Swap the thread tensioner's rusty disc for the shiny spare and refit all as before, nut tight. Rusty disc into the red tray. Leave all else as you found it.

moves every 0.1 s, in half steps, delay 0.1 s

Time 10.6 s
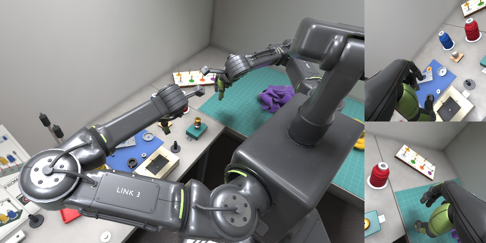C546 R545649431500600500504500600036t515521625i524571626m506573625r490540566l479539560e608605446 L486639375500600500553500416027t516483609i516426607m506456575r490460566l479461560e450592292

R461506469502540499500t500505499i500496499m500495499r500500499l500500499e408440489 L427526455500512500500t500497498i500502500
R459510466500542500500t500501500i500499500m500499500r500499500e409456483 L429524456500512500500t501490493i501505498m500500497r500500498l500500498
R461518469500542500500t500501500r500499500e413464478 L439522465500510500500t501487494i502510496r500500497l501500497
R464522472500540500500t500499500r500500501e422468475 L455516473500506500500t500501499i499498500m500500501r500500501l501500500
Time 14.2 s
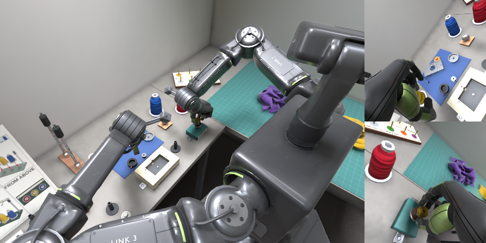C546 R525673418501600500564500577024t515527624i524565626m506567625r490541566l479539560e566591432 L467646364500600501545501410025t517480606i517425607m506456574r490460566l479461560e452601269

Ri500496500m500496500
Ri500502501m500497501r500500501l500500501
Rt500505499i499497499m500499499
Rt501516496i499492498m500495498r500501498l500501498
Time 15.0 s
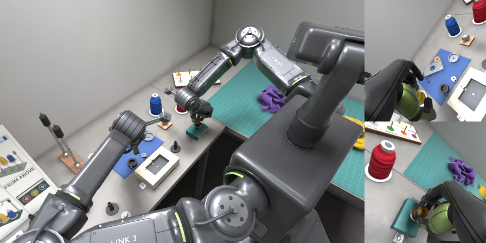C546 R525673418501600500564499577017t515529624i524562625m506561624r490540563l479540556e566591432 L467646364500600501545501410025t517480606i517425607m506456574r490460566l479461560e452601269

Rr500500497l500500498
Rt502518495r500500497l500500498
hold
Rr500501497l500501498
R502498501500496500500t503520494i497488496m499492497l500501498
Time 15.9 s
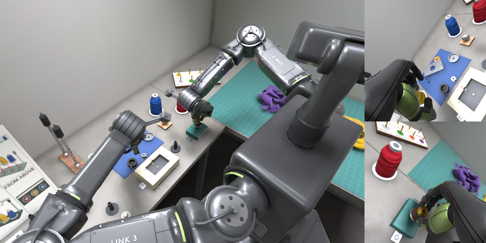C546 R525673418501600500550499587016t515530624i523562626m505559624r490541557l478541552e567590432 L467646364500600501545501410025t517480606i517425607m506456574r490460566l479461560e452601269

R502498501498398501500t501518494r500501499
R501498498498396501500t501521493i497487495m501492497e568476523
R501498496500396500500t502524492i496485495r500501499
R501498496499396502500t502524491m500490496e604520537
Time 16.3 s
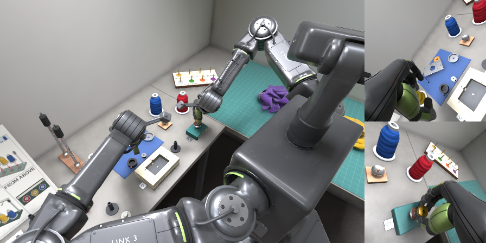C546 R525673418501600500471500596016t515530624i525562625m506560625r490542556l478542551e582584438 L467646364500600501544501410025t517480606i517425607m506456574r490460566l479461560e452601269

R502498494498396501500i497484494e629550544
R502498494498402501500m500489495e624552532
R502498494499418502500e590536512
R502498494499442502500t502516495i497489496m500492496e559526504
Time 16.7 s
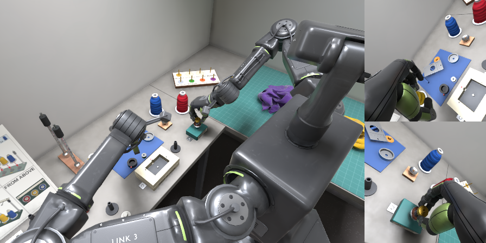C546 R525673419500600501415499552015t515531624i525562626m505561625r490543556l478542551e606592444 L467646365500600500545501410025t517480606i517425607m506456574r490460566l479461560e452601269

R500498494498470499500t501505499i499497499m500497499
Rt500499500i500502500m500501500 L499496498500500500500
Rt501497500i500504500m500503500
Rt501495500i500507500m500506500r500500501
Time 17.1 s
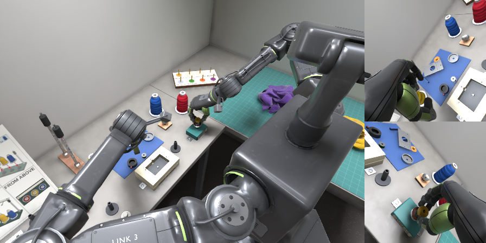C546 R525672418499600501406499534019t514529624i525563626m505563625r490543556l478542551e610594444 L467646365500600500545500410025t517480606i517425607m506456574r490460566l479461560e452601269

Rt501488500i499512500m500512499r500499502l500499501
R502500501t500491501i499509500m501512500r500498506l501498505 L502498499
Rt500495500m501506500r500499504l500498504
Rr500499506l501498506
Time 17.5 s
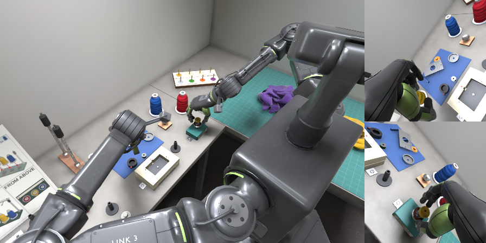C546 R525672418500600501406499534041t515519624i524574626m506576625r490541560l478540554e610594444 L467646364500600500545500410025t517480606i517425607m506456574r490460566l479461560e452601269

Rr500499505
Ri500499500m500499500l501500504
Rl500500502
Rr500500501
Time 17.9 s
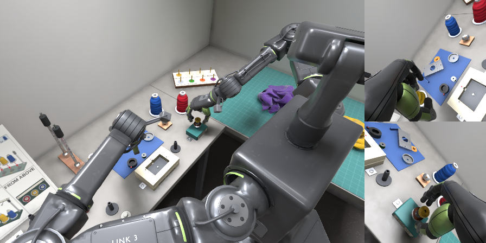C546 R525673418500600501406500534040t515519624i524574626m506575625r490540566l479539559e610594444 L467646364500600500545500410025t517480606i517425607m506456574r490460566l479461560e452601269

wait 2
R491500504
R481500509
R483500516500506500500
R490498522500512500500
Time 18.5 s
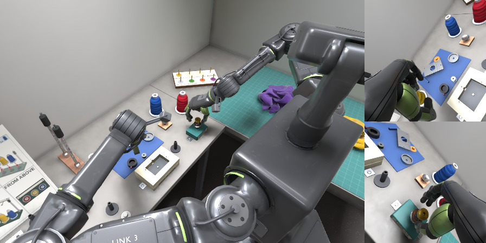C546 R523673419500600501406500534040t515519624i524574626m506575625r490540566l479539560e608594444 L467646364500600500545500410025t517480606i517425607m506456574r490460566l479461560e452601269

R489498524500516500500t500503500
R486498521502518501500t501506500
R482498514501518502500t501509500
R480496505501516502500t503511500
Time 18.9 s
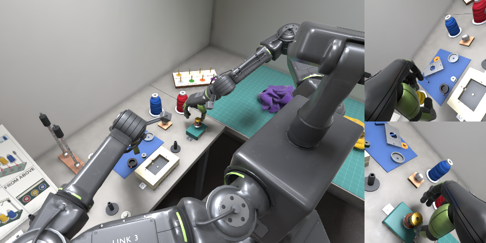C546 R520673424500600501411500546047t512512624i524574626m506575625r490540566l479539560e605595444 L467646364500600500545500410025t517480606i517425607m506456574r490460566l479461560e452601269

R481496495499516502500t506512500
R483496485500516500500t509511500
R490498476500516500500t512506500
R499498473500516500500t512499501
